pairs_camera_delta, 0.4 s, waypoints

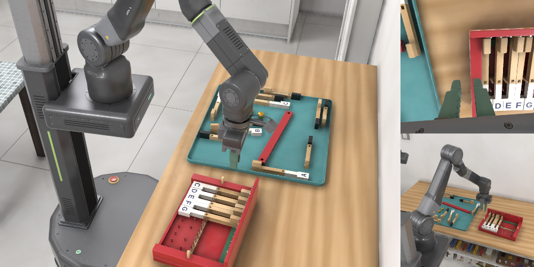R 92 73 1249, 0 78 63, -30 60 -74, 17. Base. Camera 965, -1 -78 -63

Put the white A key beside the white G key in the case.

position x=+56 y=-12 z=+75 rotation rx=+0.4 ry=-1.1 rz=-1.3 | base forward=+0 left=+0 turn_left=+0.0
